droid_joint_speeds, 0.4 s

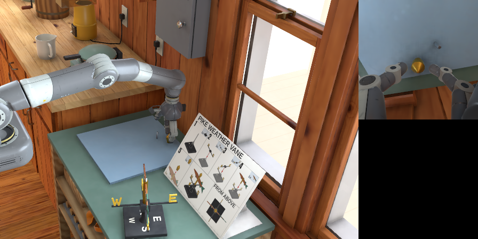R joints 2 76 22 44 -45 74 -81, 800 84 806, -1 0 -100, 26 97 0, 44, tips 0 -35 175, 30 125 156, 0 33 178, -30 124 157. Torso joints 787. Base. Camera -104 -1378 1979, 46 71 -54, 86 -51 7

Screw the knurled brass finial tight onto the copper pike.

[-0.01, 0.04, 0.00, -0.02, 0.00, -0.03, 0.01, 0.71, 0.000, 0.000, 0.000, 0.000, 0.000, 0.000, 0.000, 0.000, 0.000, 0.000, 0.000, 0.000, 0.000, 0.000, 0.000, 0.000]
